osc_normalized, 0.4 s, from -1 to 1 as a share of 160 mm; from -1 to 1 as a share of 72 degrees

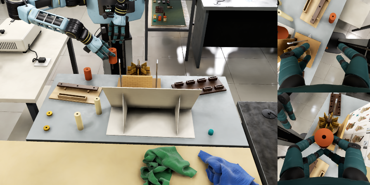R 371 -84 1066, -10 64 -76, 99 16 0, 33, tips 19 -24 130, 19 25 131, -19 5 125, -19 -6 125. L 218 -33 1073, 5 -26 -96, -99 -14 -1, 71, tips 18 44 131, 19 -43 131, -19 -44 131, -19 44 131. Base. Camera 1461 -152 1754, -74 15 -65, 20 98 -1

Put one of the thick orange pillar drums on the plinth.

[-0.052, 0.103, 0.045, 0.001, 0.000, 0.034, 0.67, 0.000, 0.000, 0.000, 0.000, 0.000, 0.000, 0.000, 0.000, 0.000, 0.000, 0.000, 0.000, -0.113, -0.463, -0.484, -0.171, -0.004, -0.124, -0.28, 0.000, 0.000, 0.000, 0.000, 0.000, 0.000, 0.000, 0.000, 0.000, 0.000, 0.000, 0.000, 0.000, 0.000, 0.000]
